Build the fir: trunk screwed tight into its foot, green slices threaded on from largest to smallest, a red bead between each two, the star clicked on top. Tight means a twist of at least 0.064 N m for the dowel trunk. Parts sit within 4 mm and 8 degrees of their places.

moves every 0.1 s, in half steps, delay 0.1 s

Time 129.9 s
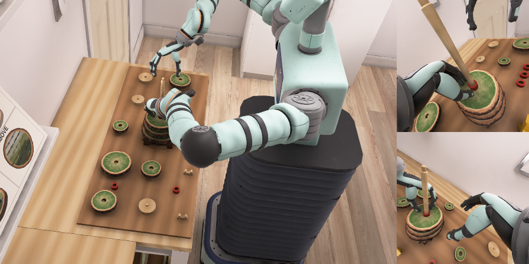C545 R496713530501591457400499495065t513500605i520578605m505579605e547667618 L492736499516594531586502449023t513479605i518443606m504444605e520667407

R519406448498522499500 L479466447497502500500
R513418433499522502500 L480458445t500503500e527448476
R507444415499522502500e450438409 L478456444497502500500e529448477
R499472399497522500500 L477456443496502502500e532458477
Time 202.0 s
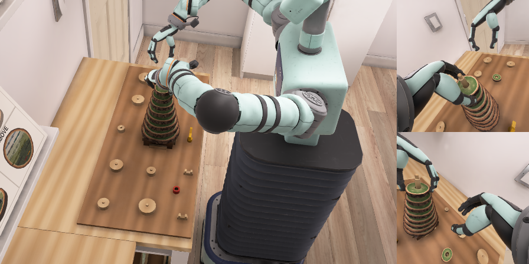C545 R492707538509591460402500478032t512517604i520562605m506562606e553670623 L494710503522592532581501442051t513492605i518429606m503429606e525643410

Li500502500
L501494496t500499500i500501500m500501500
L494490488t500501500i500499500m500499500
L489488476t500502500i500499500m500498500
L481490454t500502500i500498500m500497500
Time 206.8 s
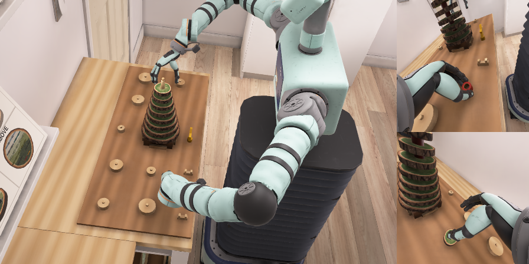C545 R497738545511591461404500473061t512502604i520577605m506577606e559686627 L510762446530593519553500415019t513478604i518446605m503446605e549677377

R507540511500498500500
R507538508500498500500
R505536507 Lt500498500
R503530505 Lt500499500
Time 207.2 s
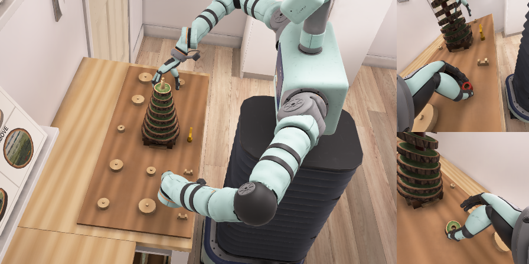C545 R498748547512591461404500471061t512502604i520577605m506577606e561691627 L510762446530593519553500415018t513477605i518447606m503447605e549677377

R504520501
R503516500 Li499501500
R502514501 L502496501
L502482501
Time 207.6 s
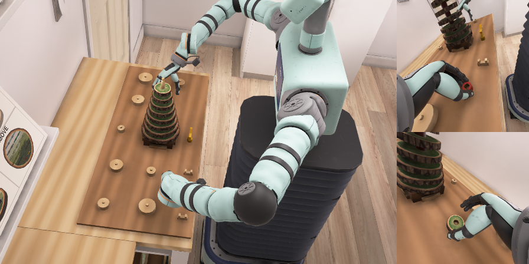C545 R498754548512591461404500471061t512502604i520577605m506577606e562694626 L510762446530593519553500415018t513478605i518447606m503447605e549677378

R503500500 L501462506
L494442523500496500500i500502499
L487430541498490499500
L484420551500488500500t500499500
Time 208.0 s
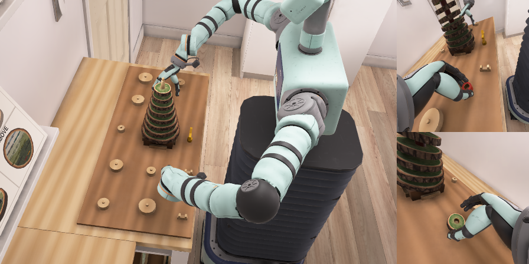C545 R498755548512591461404500471061t512502604i520577605m506577606e562695626 L509757447530593519554500416018t513478605i517446606m503447605e549673377

L482416555501488498500e480456515
Re498498499 L482414555501488498500i500501500e478454521
L483414556500488500500
L483416556500488500500
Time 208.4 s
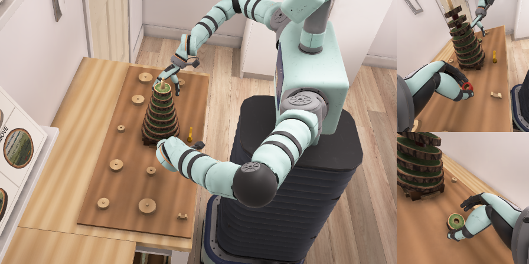C545 R498755548512591461404500471061t512502604i520577605m506577606e562695626 L505740458529593522561500421019t513478605i517447605m503447605e546663381

L482414557502488501500
L483416556502488501500
L483414556500488500500
L483414556501488498500
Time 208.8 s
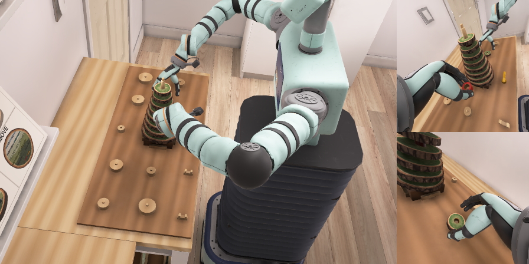C545 R498755548512591461404500471061t512502604i520577605m506577606e562695626 L500719472526593525569500428019t513478605i518447606m503447605e542654386

L483416556500488500500e477454541
L482418557502488501500e478452546
L479424561502488501500
L482448560500488500500
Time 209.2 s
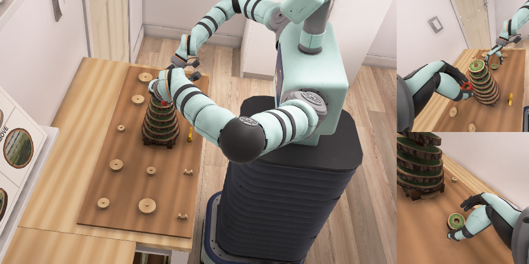C545 R498755548512591461404500471061t512502604i520577605m506577606e562695626 L495701485524593527575500434019t513478605i518447606m503447605e537644394

L483472556500490500500
L486488543502494501500
L491496531502496501500
L495498519
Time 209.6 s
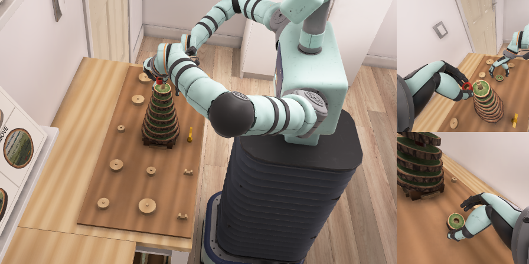C545 R498755548512591461404500471061t512502604i520577605m506577606e562695626 L491694497522593528580499440019t513478605i518447606m503447605e531639405

L498498512502498501500
L499498507
L500498503
L502498501500498500500
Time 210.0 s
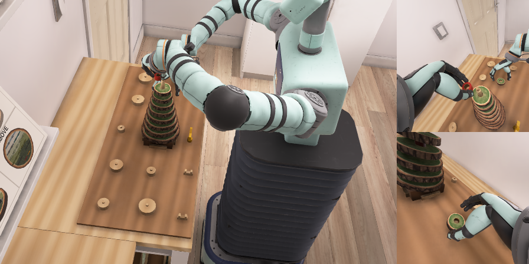C545 R498755548512591461404500471061t512502604i520577605m506577606e562695626 L490694501522593529581500441019t513478605i518447606m503447605e529638408

hold
hold
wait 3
L503498497
hold
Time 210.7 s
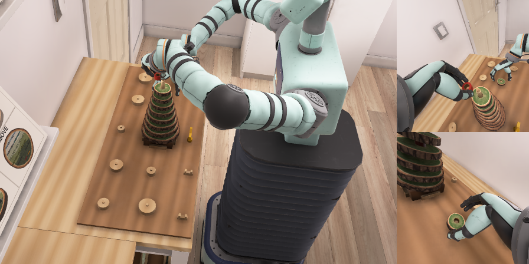C545 R498755548512591461404500471061t512502604i520577605m506577606e562695626 L489694501521593529581500441019t513478605i518447606m503447605e529638408

hold
L504498498
hold
R501500498t500504500i500497500m500497500
R503512497t500506500i500492500m500492500 L509498505499500502500
R503524497t500506500i500489500m500489500 L517498508497500500500
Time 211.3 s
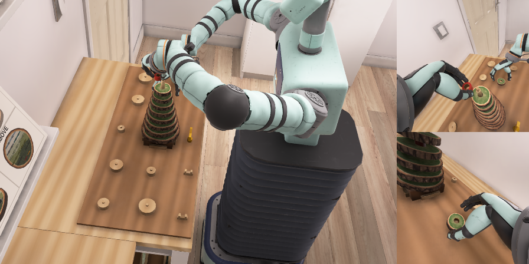C545 R498755548512591461404500471061t512503604i520576605m506576606e562695626 L490694501521593529581500442019t513478605i518447606m503447605e530638408

R503520500t500506500i500495500m500495500 L520498511497500500500
R503508500t500505500i500495500m500495500 L518498512497500500500
Rt500505500 L514500508
R501498498t500501500i500499500m500498499 L509504502
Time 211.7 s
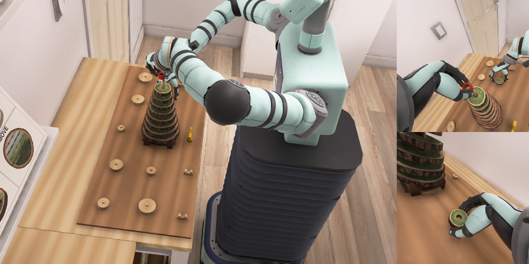C545 R498760548512591461404500471045t512510604i520568605m506568606e562698625 L493694503521594527581499442019t513478605i518447606m503447605e530636410

Rt500504500i500497500m500497499 L504510498
Rt500504500m500497499 L503516497
Rt500505500 L501520498
Ri500497500m500497500 L503524500
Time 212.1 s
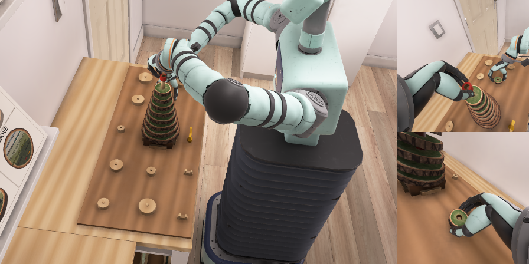C545 R498760548512591461404500471040t512512604i520565605m506565605e562698625 L494697503521594527581498442019t513478605i518447606m503447605e529636411

Rt501505500 L503522500
Rm500497500 L503518500
Rt500504500 L504516498
Rt500503500i499499500m500498500 L504514498
